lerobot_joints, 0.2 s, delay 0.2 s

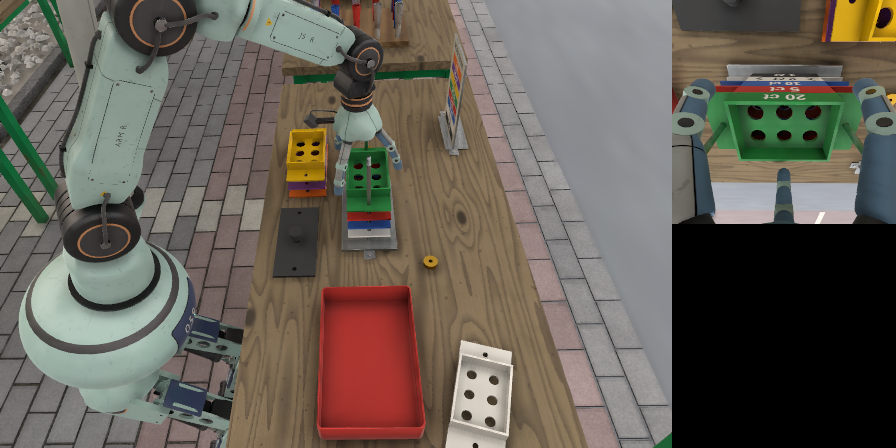R joints -29 15 100 -7 56 -28, 407 219 152, 0 -1 -100, 50 87 -1, 142, tips 0 -82 147, 72 41 147, -71 41 147. Torso joints 157. Base. Camera 406 -568 823, -5 68 -73, 100 1 -5
{"j1.pos": -28.5, "j2.pos": 14.6, "j3.pos": 99.9, "j4.pos": -6.8, "j5.pos": 56.0, "j6.pos": -28.3, "grip.pos": 100, "thumb_x.pos": 0.0, "thumb_y.pos": -82.1, "thumb_z.pos": 146.9, "index_x.pos": 71.5, "index_y.pos": 40.9, "index_z.pos": 146.5, "middle_x.pos": -71.0, "middle_y.pos": 40.7, "middle_z.pos": 146.8, "t1.pos": 157.1, "forward.pos": 0.0, "left.pos": 0.0, "turn_left.pos": 0.0}

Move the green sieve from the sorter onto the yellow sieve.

{"j1.pos": -28.5, "j2.pos": 15.7, "j3.pos": 101.2, "j4.pos": -7.2, "j5.pos": 53.3, "j6.pos": -27.9, "grip.pos": 100, "thumb_x.pos": 0.0, "thumb_y.pos": -81.5, "thumb_z.pos": 146.8, "index_x.pos": 72.3, "index_y.pos": 40.0, "index_z.pos": 146.0, "middle_x.pos": -71.3, "middle_y.pos": 41.1, "middle_z.pos": 146.8, "t1.pos": 157.1, "forward.pos": 0.1, "left.pos": 0.0, "turn_left.pos": 0.0}
